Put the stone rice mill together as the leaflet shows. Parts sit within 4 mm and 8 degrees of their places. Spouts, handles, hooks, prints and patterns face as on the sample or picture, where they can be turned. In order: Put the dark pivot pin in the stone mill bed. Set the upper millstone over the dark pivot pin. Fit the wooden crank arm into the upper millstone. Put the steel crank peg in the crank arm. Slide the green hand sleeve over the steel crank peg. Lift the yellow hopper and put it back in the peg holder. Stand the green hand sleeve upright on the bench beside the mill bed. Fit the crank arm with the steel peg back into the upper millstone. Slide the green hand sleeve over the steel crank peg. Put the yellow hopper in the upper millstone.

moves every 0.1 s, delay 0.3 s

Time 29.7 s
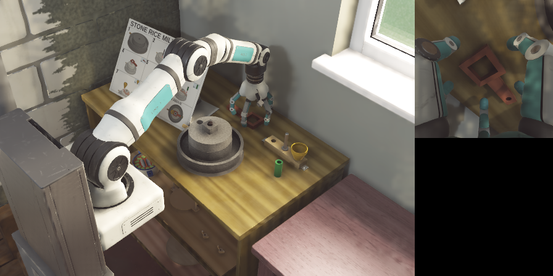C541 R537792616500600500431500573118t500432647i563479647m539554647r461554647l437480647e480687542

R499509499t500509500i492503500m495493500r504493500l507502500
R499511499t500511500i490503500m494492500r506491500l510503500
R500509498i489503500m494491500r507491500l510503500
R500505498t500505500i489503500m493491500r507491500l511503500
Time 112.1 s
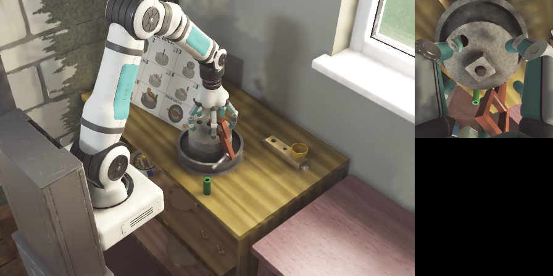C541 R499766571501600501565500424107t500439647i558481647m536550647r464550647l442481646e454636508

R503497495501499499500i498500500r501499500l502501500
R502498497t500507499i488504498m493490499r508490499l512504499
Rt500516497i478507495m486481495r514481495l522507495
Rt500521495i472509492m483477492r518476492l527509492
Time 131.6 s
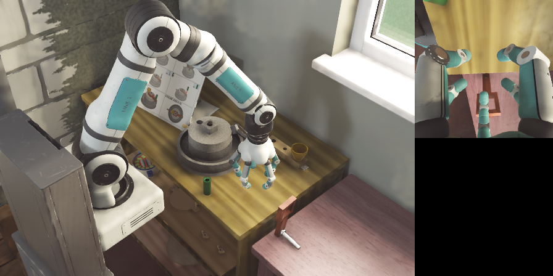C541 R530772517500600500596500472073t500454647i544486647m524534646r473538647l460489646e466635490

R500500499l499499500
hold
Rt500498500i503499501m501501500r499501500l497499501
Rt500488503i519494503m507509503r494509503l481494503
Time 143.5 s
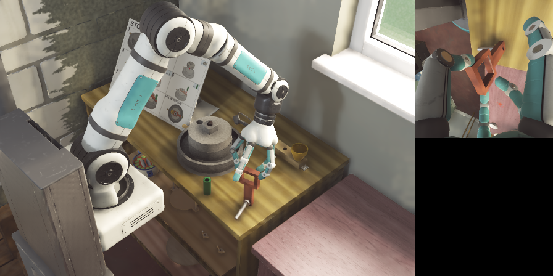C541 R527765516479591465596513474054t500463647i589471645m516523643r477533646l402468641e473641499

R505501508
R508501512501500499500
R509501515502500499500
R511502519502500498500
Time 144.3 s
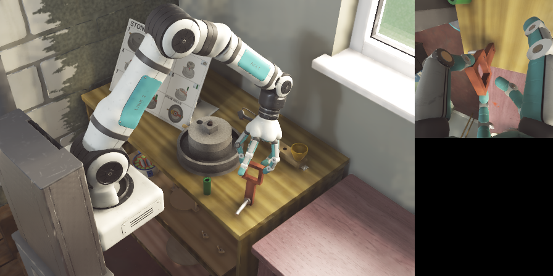C541 R532766525480593468596511475054t500463647i589471645m516523643r476533646l402468641e477645504

R511518518505500497500
R509522514506500497500
R508524511506500496500
R505526507506500496500
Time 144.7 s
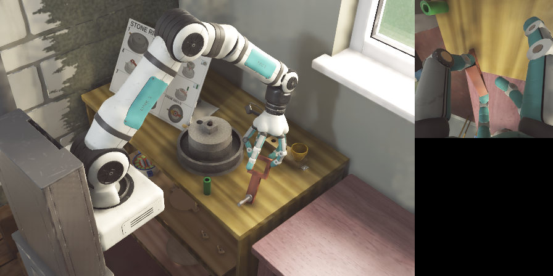C541 R539771536483595473596510475054t500463647i589471645m516523643r476533646l402468641e482651509

R503527505506500496500
R502527502506500497500
R501525500506500497500
R501520499505500497500
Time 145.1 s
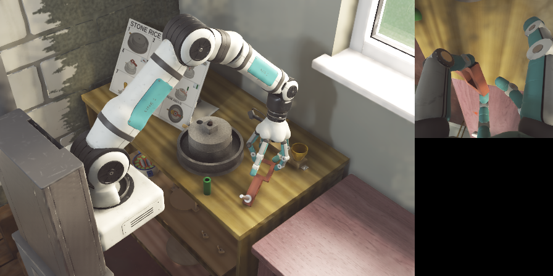C541 R542782541488597480597507476054t500463647i589471645m516523643r476533646l402468641e485656511

R500514499503500498500
R499507499
R499501499501500499500
hold
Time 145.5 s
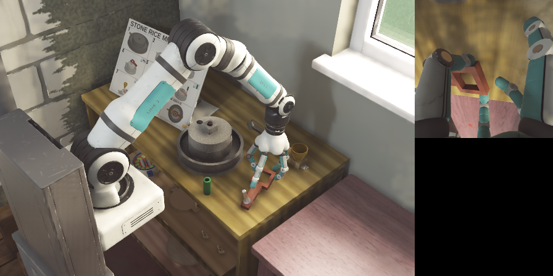C541 R543792542492599487597505476054t500463647i589471645m516523643r476533646l402468641e487658511

hold
R500503499502500499500
R500507498503500498500
R499507498504500498500r508486495
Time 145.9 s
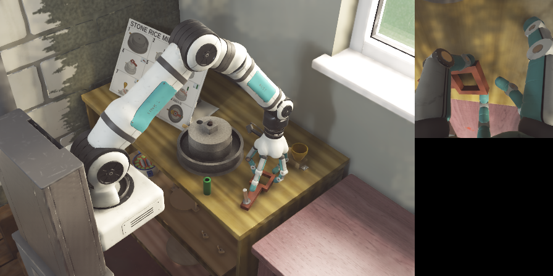C541 R543794542493599489597504476054t500463647i589471645m516523643r477533646l402468641e488658511

R499505499503500498500
R499503499502500499500
R499502499
R500501499501500499500
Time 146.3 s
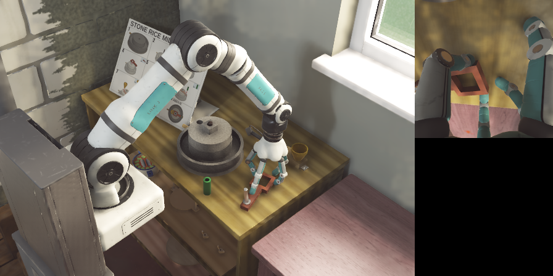C541 R543797542496600493597503476054t500463647i589471645m516523643r477533646l402468641e488658510

hold
hold
Rt500509497r505489496l498499499
Rt500503499r502496499l499500500
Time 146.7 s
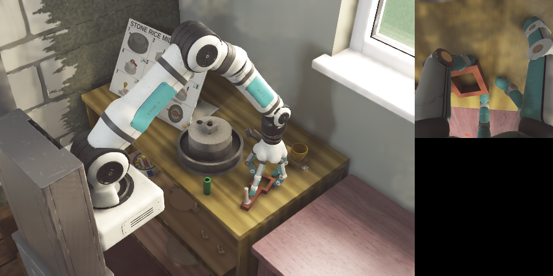C541 R543798542497600494597502476054t500463647i590471645m516523643r477533646l401468641e488658510

Rt500499500r500501500
Rm501501500l501500501
Rt500499500r499500500
Rt500499500m501502500r499500500
Rt500497500m502503501r498502500
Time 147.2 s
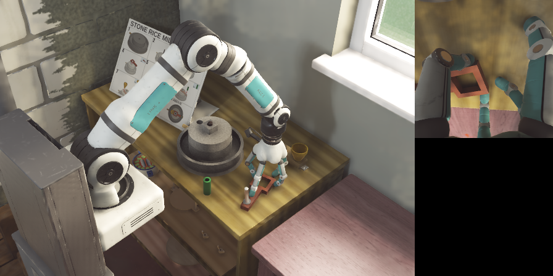C541 R543798542497600494597502476056t500462647i590471645m517523643r477535647l400468640e488658510

Rt500492500i507498496m506509502r495505500l496499497
Rt500490500i510497495m509513503r494507500l493498495
Rt500490500i519494488m511514503r493508500l491497493
Ri513495491m508511502r496505500l493498494
Ri512496491m507510501r498502500
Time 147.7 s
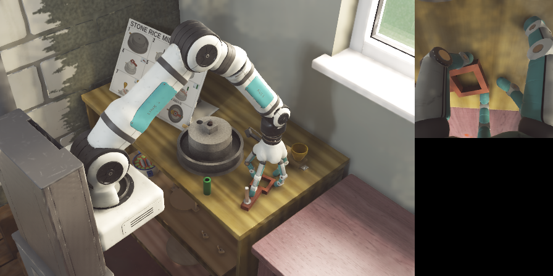C541 R543798542497600495597502476063t500458647i591471644m519526644r475537647l400467640e488658510

Rm507509501r500499500l496499496
Rm506509501
Ri502499498m505507501l497499498
R500500499500500501500m505507501
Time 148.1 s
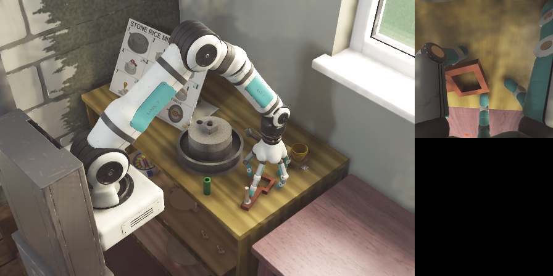C541 R543798542497600495597501476086t500448647i610464632m528539646r469544647l393465634e488658510

Rl496499497
Rl496499496
Rm503504501l497499497
Rm502503501
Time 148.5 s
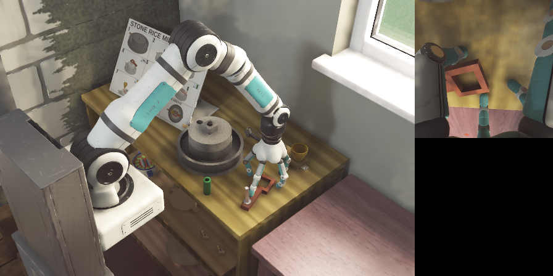C541 R543797542497600495597502476089t500448647i613463629m531543646r469543647l391465633e488658510

Rl496499496
R499499499t500502500m501501501r501499500l497499497
R500491500t500506500m497496500r503496500
R501479501t500509500m495493500r505493500l498499498
R501466502500501500500t500511500m493490500r507491500
R501459502500503499500t500511500m493490500r507490500
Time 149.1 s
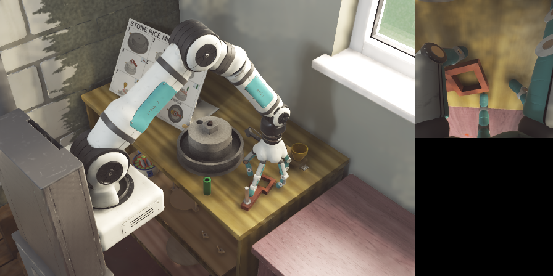C541 R543796542497600495597502476088t500450647i613463629m532545647r470542647l389464631e487657510

R498457497501506499500t500511500m493490500r507490500
R494461489501508500500t500511500m493490500r507491500
R487472477501508500500t500511500m493491500r507491500
R480485467501509499500t500506500m493491500r503495500
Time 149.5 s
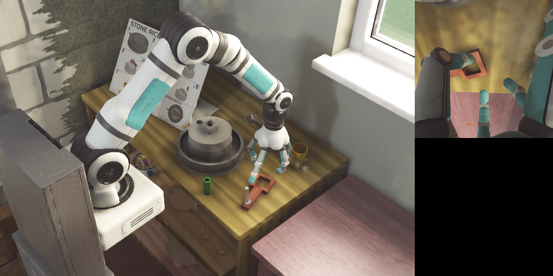C541 R544780542498600495596501472061t500464647i613463629m524533647r478531647l389464631e480649506

R477493461502509499500t500504500m496495500r503495500
R477496461502509499500m497495500r502496500
R478499461501508499500t500506498i499501501m498497498r503496498
R478502463500508499500t500501500i500501500m498498500r501499500l498499498
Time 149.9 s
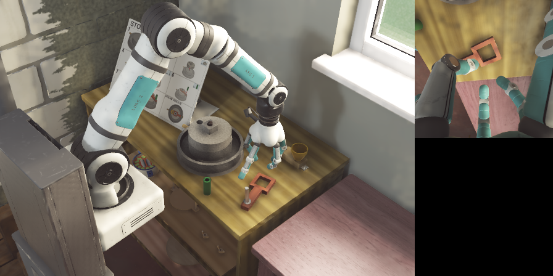C541 R536772530499600498591500459039t500474647i613463629m517523647r483523647l389464631e471639496

R482505470500507500500i500500499m499499500
R487506479501505500500i501499499
R493504489t500499500
R497501496
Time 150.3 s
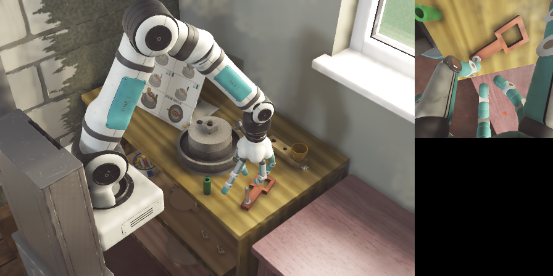C541 R527772516500600500586500450033t500477646i612464630m515521646r485520646l388464630e465635490

hold
hold
R499505498t500504500m498497500r503496500
R498512497t500504498i499501501m498497498r503497498l501500501
R498518498t500512494i497501503m493491495r507491495l503501503
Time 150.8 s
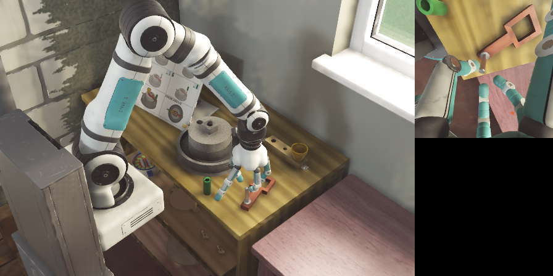C541 R525774512500600500585500447034t500475647i613463629m515520647r485521647l387463629e464633488

R499521499t500501500i500501500m500499500r501499500l500501500
R500518500t500505498i498500501m497496498r503495498l501501501
R501513500t500509496i496501503m495493496r506492496l503501503
R500507500t500498501i502499498m501501501r499501501l498499498
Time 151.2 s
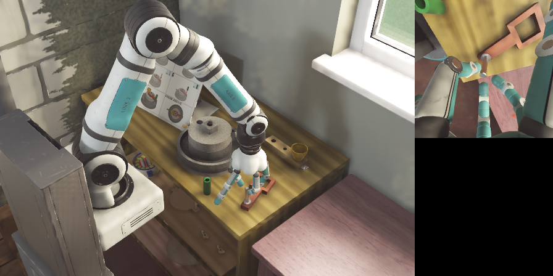C541 R524780512500600500585500447019t500483643i612464630m511515644r489515644l388463630e469636490

Rt500493504i502499498m503504503r497505503
Rt500490505r495507504
Rt500496502i504499496r497503502l498499498
Rt500501501i506499495m500500501r500499501
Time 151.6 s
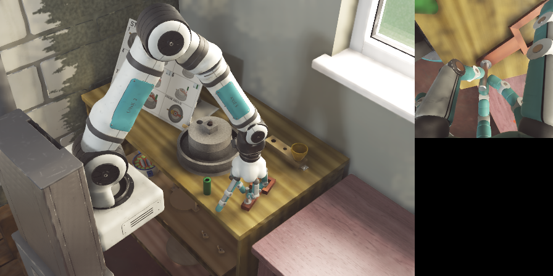C541 R525785512500600500585500447014t500485643i607465634m509513644r491513644l390464632e472638491

Rt500505500m498497501r503496500
Rt500506500r504495500
Rt500506500m497496500r504495500
Rt500505500i501499499m496495500r504495500
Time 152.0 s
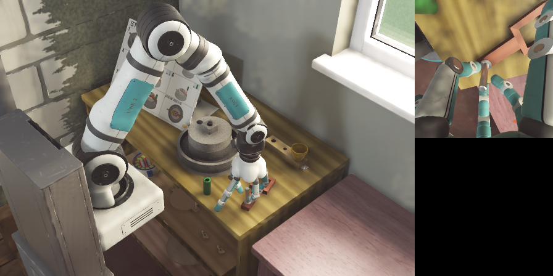C541 R525785512500600500585500447024t500480647i609465633m512516647r488516647l387463629e472638491

Rt500506499m496495499r504495499
Rt500506499m496495499r504494499
Rt500501500m499498499r501498499
Rt500504497i499500501m497496497r503496496l501500501
